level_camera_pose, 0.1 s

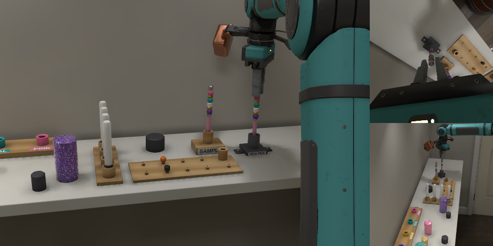R 195 324 1139, 0 100 0, -41 0 -91, 21. Camera 1256, 1 34 94, 100 -2 0
R549581535500600500459500409021

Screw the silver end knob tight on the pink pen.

R549581535500600500517500401021
